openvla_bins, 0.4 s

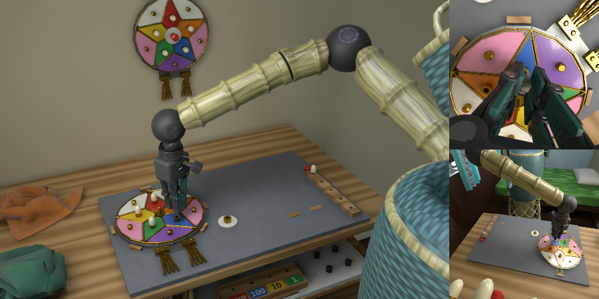R -133 144 1288, 2 88 48, -62 39 -68, 12. Camera 1626, -3 -87 -49

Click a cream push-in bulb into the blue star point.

128 135 132 128 128 128 0
